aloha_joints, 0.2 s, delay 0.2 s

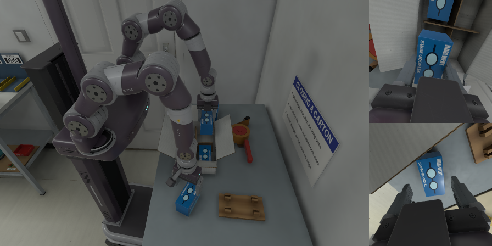R joints -3 37 28 110 0 6 -70, 372 -175 111, -1 0 -100, 96 -29 -1, 85. L joints -3 20 40 98 0 23 -80, 404 169 179, -1 0 -100, -99 -13 1, 57. Torso joints 795. Base. Camera 480 -647 868, -17 73 -66, 98 19 -4
[-0.055, 0.342, 0.690, 1.712, 0.008, 0.405, -1.390, 0.60, -0.046, 0.645, 0.482, 1.920, -0.004, 0.106, -1.227, 0.91, 0.795, 0.000, 0.000, 0.000]

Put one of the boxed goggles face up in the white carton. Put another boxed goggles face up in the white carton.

[-0.064, 0.376, 0.765, 1.715, -0.046, 0.221, -1.338, 0.56, -0.046, 0.645, 0.482, 1.920, -0.004, 0.106, -1.228, 0.91, 0.795, 0.000, 0.000, 0.000]
